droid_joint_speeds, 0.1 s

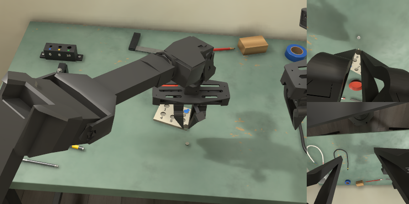R joints 62 21 63 -3 97 59, 282 -68 245, 3 -4 -100, -5 100 -4, 66. L joints 45 42 66 1 71 41, 434 88 49, 1 -3 -100, 8 100 -3, 11. Camera -39 232 667, 65 -9 -75, -9 -99 5

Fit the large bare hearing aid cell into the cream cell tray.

[0.00, 0.00, 0.00, 0.00, 0.00, 0.00, 0.00, -0.28, 0.31, -0.47, 0.00, 0.19, -0.23, 0.89]
